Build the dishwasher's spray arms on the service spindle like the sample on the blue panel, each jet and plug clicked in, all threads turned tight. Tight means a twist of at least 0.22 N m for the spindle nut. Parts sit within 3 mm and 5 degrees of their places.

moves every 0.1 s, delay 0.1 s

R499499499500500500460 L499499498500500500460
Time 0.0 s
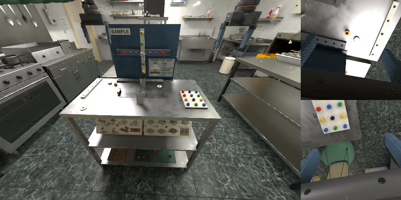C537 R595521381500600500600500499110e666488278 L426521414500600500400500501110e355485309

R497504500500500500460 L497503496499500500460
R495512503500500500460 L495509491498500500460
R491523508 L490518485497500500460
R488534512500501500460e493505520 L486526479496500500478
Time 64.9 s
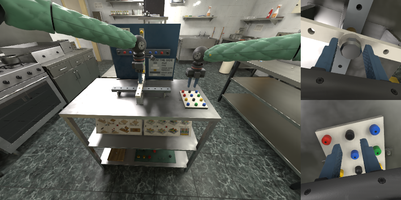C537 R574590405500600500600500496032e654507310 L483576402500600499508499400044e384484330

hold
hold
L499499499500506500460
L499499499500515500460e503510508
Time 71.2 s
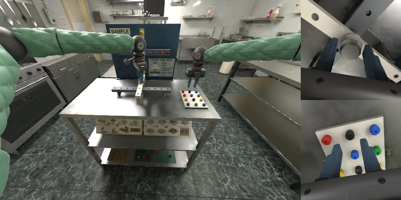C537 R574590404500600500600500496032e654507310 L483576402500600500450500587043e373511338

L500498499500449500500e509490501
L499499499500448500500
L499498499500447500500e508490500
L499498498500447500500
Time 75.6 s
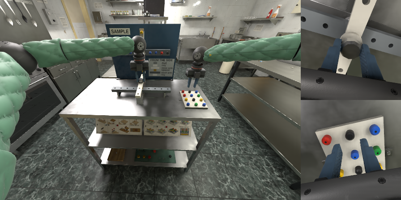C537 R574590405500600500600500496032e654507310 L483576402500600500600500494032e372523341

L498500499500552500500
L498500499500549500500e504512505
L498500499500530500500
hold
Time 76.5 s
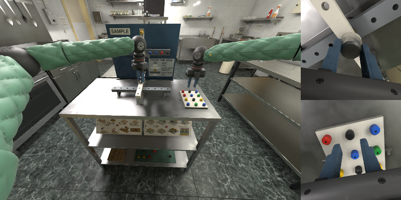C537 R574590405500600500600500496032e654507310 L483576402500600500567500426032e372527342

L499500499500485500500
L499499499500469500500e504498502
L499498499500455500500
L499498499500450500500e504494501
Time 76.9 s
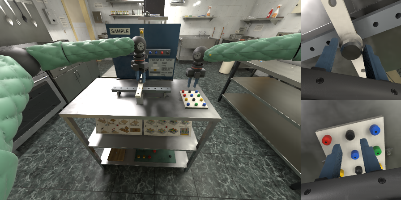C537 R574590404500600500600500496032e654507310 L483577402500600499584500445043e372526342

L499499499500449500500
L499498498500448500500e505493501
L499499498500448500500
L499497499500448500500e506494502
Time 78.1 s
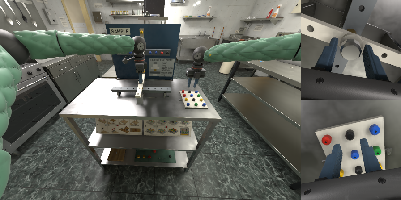C537 R574590404500600500600500496032e654507310 L483577402500600500479500598043e373513338

L499498499500447500500e508491501
L499499499500447500500
L499498499500447500500e509489501
L499499499500448500500
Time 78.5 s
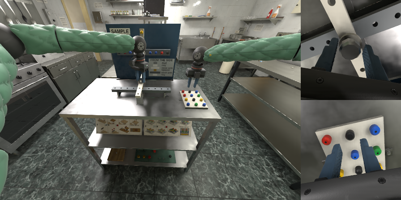C537 R574590404500600500600500496032e654507310 L483577402500600500415500553043e374507337

L499498499500447500500e509489500
L499499498500448500500
L499498499500448500500e511488500
L499499499500448500500
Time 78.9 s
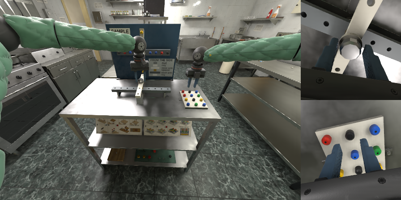C537 R574590404500600500600500496032e654507310 L483577402500600500403500477043e377501335

L499498499500448500500e512487500
L499498499500448500500
L499498499500447500500e513486499
L499499498500448500500
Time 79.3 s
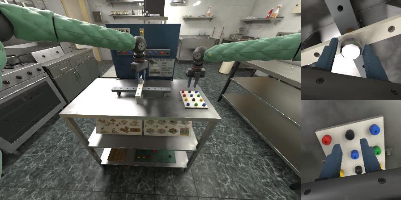C537 R574590405500600500600500496032e654507310 L483577402499600499448499414043e380493333

L499498499501451500500e514487500
L499498499501469500500
hold
hold
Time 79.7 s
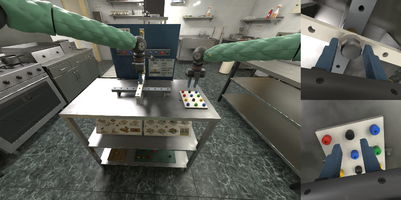C537 R574590405500600500600500496032e654507310 L483577402500600500511500401043e383486331

hold
L499498499500506500460
L499498499500514500460
L499499499500530500460e499517509
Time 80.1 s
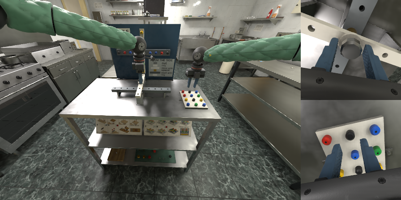C537 R574590405500600500600500496032e654507310 L483577402500600500509500400042e383486331

L499499499500544500490
L499499499500551499490e495524512
L499499499500553499490
L499499499500553500500e497523511
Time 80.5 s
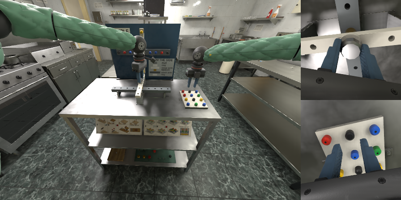C537 R574590405500600500600500496032e654507310 L483577402500600500452500412033e380493333

L499499499500553500500
L499499498500553500500e498522510
L499499498500553500500
L499499498500552500500e500520509
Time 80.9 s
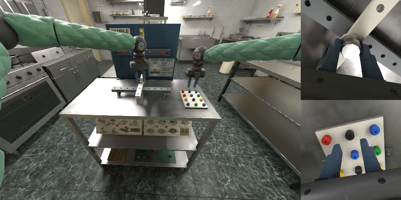C537 R574590404500600500600500496032e654507310 L483577402500600500403500474033e376501335

L498499498500552500500e501518508
L498499498500552500500
L498499498499553500500e500519508
L498499498499552500500
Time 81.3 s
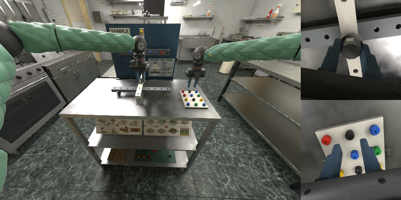C537 R574590404500600500600500496032e654507309 L483577402500600500413500550033e374507337

L498499498500552500500e502517508
L498499499500553499500
L498499499499552500500e502516507
L498499499499552500500
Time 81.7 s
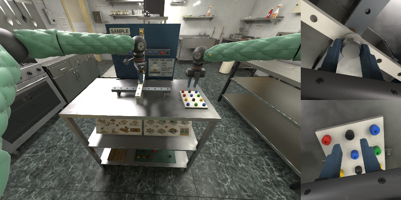C537 R574590404500600500600500496032e654507310 L483577402500600500475500597033e373513338

L498499499500552500500e503515507
L498499499500552500500
L498499499500552500500e503514506
L498499499500553500500
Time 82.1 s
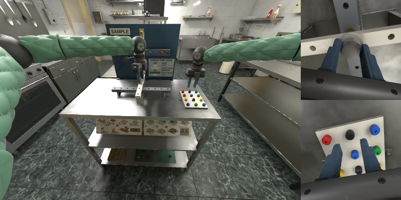C537 R574590404500600500600500496032e654507310 L483577402500600500551500586033e372518340

L498499499500553500500e504514506
L498499499500552500500
L498499499500553500500e504513506
L498499499500553500500
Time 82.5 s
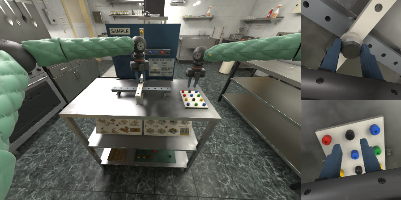C537 R574590404500600500600500496032e654507310 L483577401500600500597500523033e372523341

L498499499500553500500e505512506
L498499499500553500500
L498499499500549500500e505510505
L498499499500531500500
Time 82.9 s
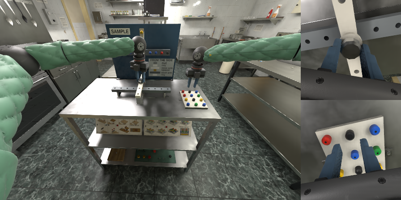C537 R574590404500600500600500496032e654507310 L483577401500600500585500447033e371527342

hold
hold
L499499499500500500500
hold
L499499499500499500511
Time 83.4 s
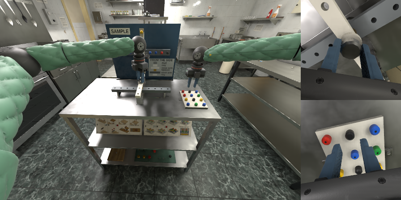C537 R574590404500600500600500496032e654507310 L483577402500600500567500426033e371528342

L499499499500494500500
L499499499500485500500
L499499499500470500500e504498502
L498499499500455500500
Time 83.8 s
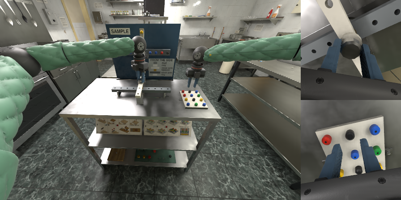C537 R574590405500600500600500496032e654507310 L483577402500600500578500438033e372527342

L498499499500448500500e505496502
L498499499500447500500e505493501
L499499499500448500500
L500499499500448500500e506494502
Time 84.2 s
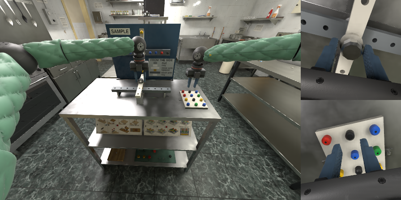C537 R574590404500600500600500496032e654507310 L483577402500600500600500509044e372524341

L500498499500447500500
L499497499500448500500e507493502
L499499499500447500500
L499498499500447500500e506493501
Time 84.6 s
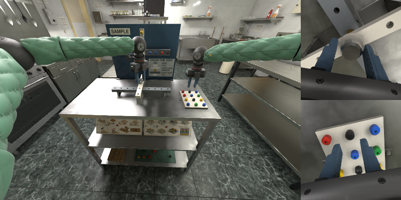C537 R574590404500600500600500496032e654507310 L483577402500600499563500577044e372520340

L499499498500447500500
L499498499500449500500e506492501
L499499499500449500500
L499498499500447500500e507491501
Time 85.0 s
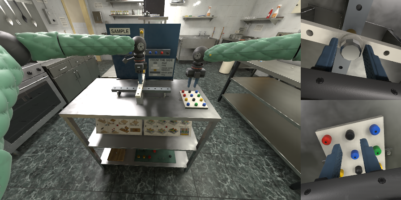C537 R574590404500600500600500496032e654507310 L483577402500600500489500599044e373515339

L499499499500448500500
L499497499500447500500e508490501
L499499499500448500500
L499498499500447500500e509490501
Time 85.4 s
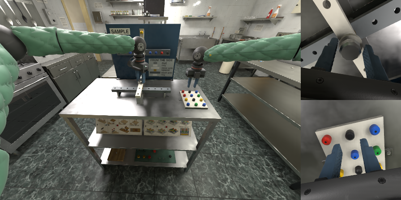C537 R574590404500600500600500496032e654507310 L483577402500600500421500562044e374509338

L499499498500448500500
L499498499500447500500e509489500
L499499499500447500500
L499498499500448500500e510488500
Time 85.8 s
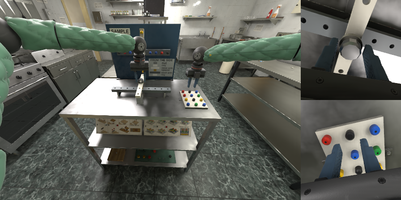C537 R574590404500600500600500496032e654507310 L483577402500600500401500488044e376503336

L499498499500447500500
L499498499500448500500e511488500
L499499498500448500500
L499498499500447500500e513486499
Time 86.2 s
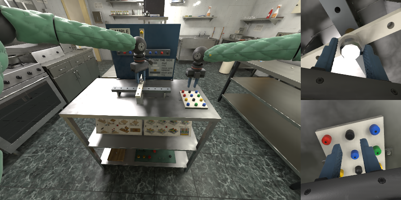C537 R574590404500600500600500496032e654507310 L483577402500600499440499420044e379496334

L499499499500448500500
L499498499501452500500
L499498499500469500500e511493502
hold
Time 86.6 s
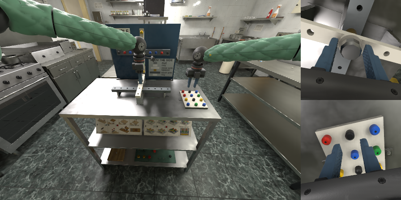C537 R574590405500600500600500496032e654507310 L483577402500600500509500400044e382488332

L499499499500499500500
hold
L499499499500501500460
L499498498500506500460
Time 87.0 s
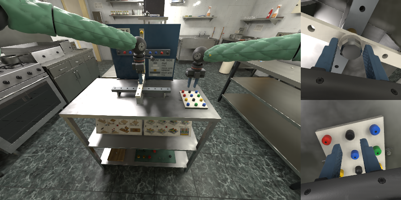C537 R574590405500600500600500496032e654507310 L483577402500600499512499401044e383487331

L499498498501514500460
L499499499500530500465
L499499499500544500500e496522511
L499499499500551499500
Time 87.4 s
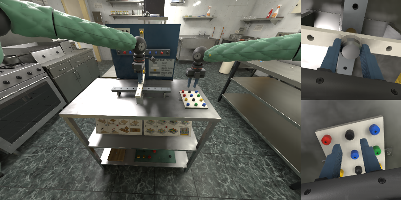C537 R574590405500600500600500496032e654507310 L483577402499600499479499402033e381490332

L499499499500552499500e496523510
L499499499500554499500
L499499499500552500500e498522510
L499499499500552499500
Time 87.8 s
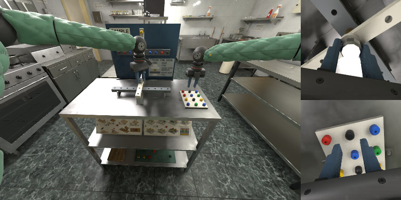C537 R574590404500600500600500496032e654507310 L483577402500600500416499446033e378497334

L499499498500553499500e498520509
L499499498500553499500
L498499498500552499500e499519508
L498499498500551499500
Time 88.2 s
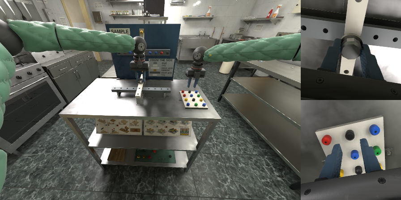C537 R574590404500600500600500496032e654507310 L483577402500600500402500522033e375505336

L498499498500553499500e500520508
L498499498500553499500
L498499498500553500500e502518508
L498499499500553500500
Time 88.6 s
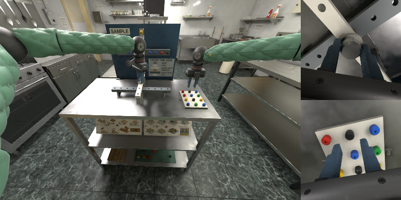C537 R574590404500600500600500496032e654507310 L483577401500600500456500590033e373512338

L498499499500553500500e503515507
L498499499500552500500
L498499499500552500500e503516507
L498499499500552500500
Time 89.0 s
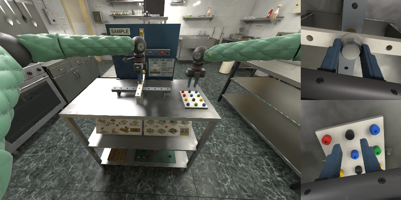C537 R574590404500600500600500496032e654507310 L483577402500600500524500597033e372516339

L498499499500552500500e503514506
L498499499500552500500
L498499499500553500500e504513506
L498499499500553500500
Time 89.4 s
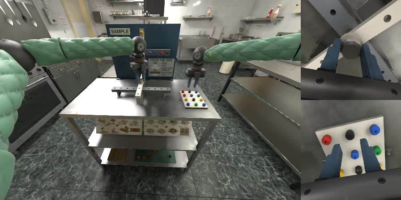C537 R574590404500600500600500496032e654507310 L483577402500600500586500551033e372521341

L498499499500553500500e504513506
L498499499500552500500
L498499499500552500500e504512505
L498499499500552500500
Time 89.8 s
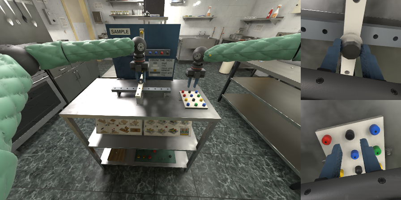C537 R574590404500600500600500496032e654507310 L483578401500600499597500474034e371526342

L499499499500491500500e505503504
hold
hold
hold
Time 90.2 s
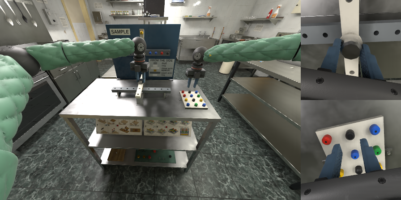C537 R574590404500600500600500496032e654507310 L483578402500600499596500471033e372527342

hold
L499499499500505500500
L499499499500510500500
L499499499500512500500
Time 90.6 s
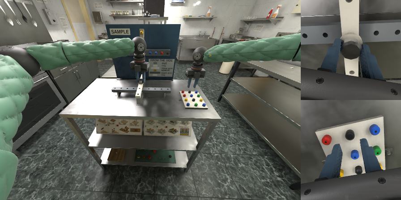C537 R574590405500600500600500496032e654507310 L483578401500600499594500467033e372527342

L499499499500512500500
L499499499500508500500
hold
hold
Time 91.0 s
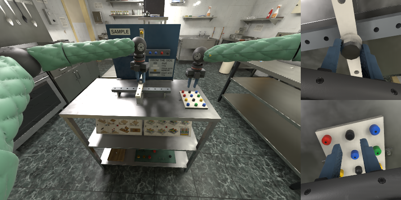C537 R574590404500600500600500496032e654507310 L483578402500600499590500455033e372528342

L499499498500505500500
L499499498500508500500
L499499499500510500500
L499499499500509500500
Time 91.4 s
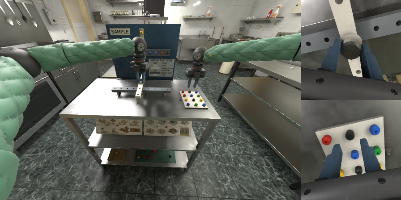C537 R574590404500600500600500496032e654507310 L483578401500600499586500450033e372528342

L499499499500506499500
hold
L499499498500502500500
hold
R499500499 L499498498500502500518
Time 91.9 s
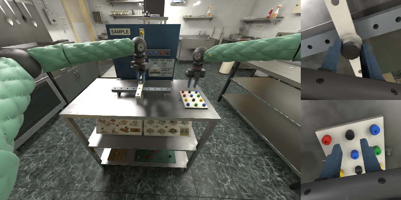C537 R574590404500600500600500496032e654507310 L483578402500600499583500444032e372529342

R499506499 Le504500502
R499513499 L499498499500501500500
R500519499 L499498499
R500521499 L499498499
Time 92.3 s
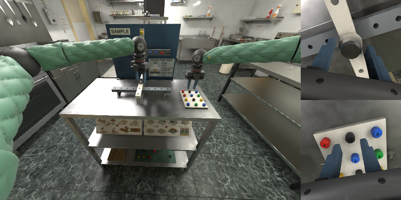C537 R574594405500600500600500496032e654508311 L483577402500600499583500444050e372527342

R499516499 L499497499
R499509499 L499495499
R499503498 L499488499
R499500498 L498482499
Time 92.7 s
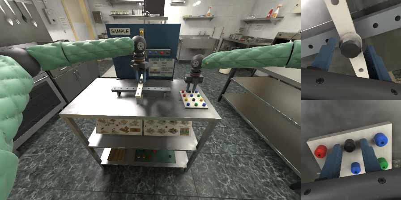C537 R574601405500600500600500496032e655512312 L483576401500600499582500443050e372527342

L492480498
L484481497
L472486495e484499490
L461492494e475500484
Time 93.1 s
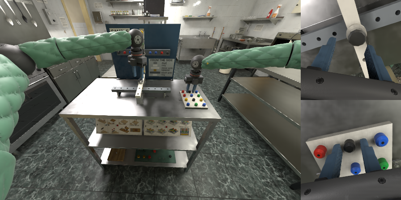C537 R574601404500600500600500496032e654512312 L479568401500600499582500443050e369525340

L452497494500498500500
L449501493500495500500
L448502493500493500500e468510477
L448503493500492500500e469508475
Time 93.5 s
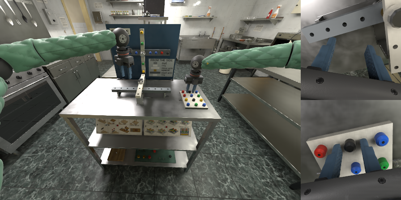C537 R574601405500600500600500496032e655512312 L458568399500600500585500447050e355526331

Re493500507 L450502493500492500500e471509475
R500498499 L448503492500491500500e471512474
L449502493500491500500e474511475
L448502493500491501500e475510474
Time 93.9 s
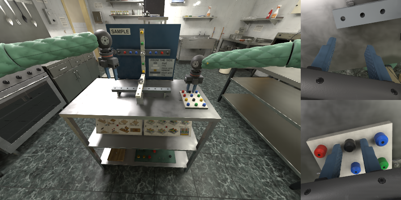C537 R574601405500600500600500496032e655511312 L436570396501600500591499459050e341529317

L448502493500492501500e477510474
L450502493500492500500e479509474
L449503493500491500500e480510474
L450502493500491500500e482510475
